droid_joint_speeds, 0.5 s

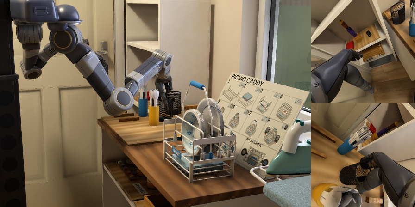R joints 36 42 -47 86 52 -80 -49, 555 -155 99, 19 -9 -98, 43 90 0, 93, tips 15 -7 124, 24 101 126, 6 101 126, -10 40 66, -21 39 60. L joints 69 50 -74 131 38 -98 38, 405 221 177, 0 0 -100, -100 0 0, 96, tips 15 12 123, 21 -106 124, 4 -106 125, -13 -107 122, -28 -104 102. Torso joints 560. Base. Camera -526 -1711 530, 54 81 -23, 83 -55 0

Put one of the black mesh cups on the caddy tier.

[0.00, 0.00, 0.00, 0.00, 0.00, 0.00, 0.00, 0.40, 0.001, 0.036, -0.001, -0.001, -0.026, 0.000, 0.000, -0.026, -0.002, 0.000, 0.000, -0.004, 0.001, 0.001, -0.002, 0.00, 0.00, 0.00, 0.00, 0.00, 0.00, 0.00, 0.00, 0.000, 0.000, 0.000, 0.000, 0.000, 0.000, 0.000, 0.000, 0.000, 0.000, 0.000, 0.000, 0.000, 0.000, 0.000, 0.000, 0.000, 0.000, 0.000]
